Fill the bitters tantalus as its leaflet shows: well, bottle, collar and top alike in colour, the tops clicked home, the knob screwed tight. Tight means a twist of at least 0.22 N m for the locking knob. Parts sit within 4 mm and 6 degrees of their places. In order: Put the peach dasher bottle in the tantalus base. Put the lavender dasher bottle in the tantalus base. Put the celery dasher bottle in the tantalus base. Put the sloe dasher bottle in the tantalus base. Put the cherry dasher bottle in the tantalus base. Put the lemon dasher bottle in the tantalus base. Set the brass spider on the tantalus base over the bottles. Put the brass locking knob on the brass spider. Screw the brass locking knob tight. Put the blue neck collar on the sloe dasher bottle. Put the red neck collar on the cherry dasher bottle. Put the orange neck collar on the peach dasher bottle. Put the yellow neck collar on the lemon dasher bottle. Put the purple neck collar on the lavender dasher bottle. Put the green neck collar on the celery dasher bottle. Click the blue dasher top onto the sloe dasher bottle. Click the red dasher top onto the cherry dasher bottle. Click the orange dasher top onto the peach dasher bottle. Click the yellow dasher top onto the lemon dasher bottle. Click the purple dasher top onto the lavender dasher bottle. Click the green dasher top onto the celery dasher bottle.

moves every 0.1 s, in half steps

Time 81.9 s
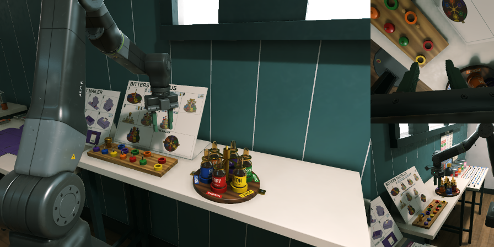C521 R473585463500600501591499542046e440476392

R409510548500466500500
R409512548500466502500
R406512550500464502500
R406512550500464500500
R409510548502466500500
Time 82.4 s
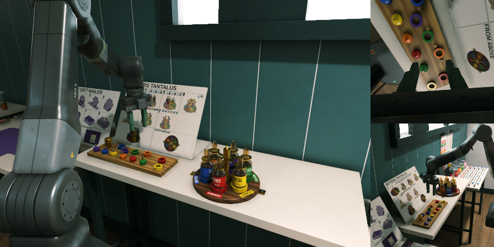C521 R448589478500600500572500570046e431480400

R409512548502466500500
R409512548500466500500
R409514548500466502500
R411514548502466502500
R415518544502468500500
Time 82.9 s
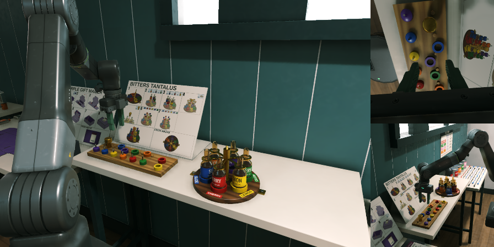C521 R423593491500600501546500589046e420487410

R423524541500472500500
R442530530500482500500
R465532518502492502500
R483524507502498502500
R496514500
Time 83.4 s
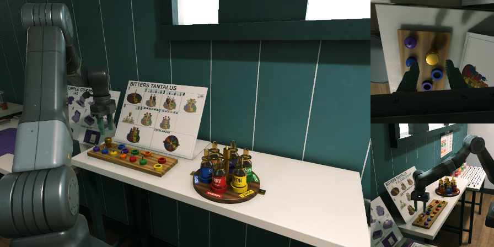C521 R411601498500600500535500594046e412494418

hold
hold
R500498498
R500498498
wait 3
R504496496
hold
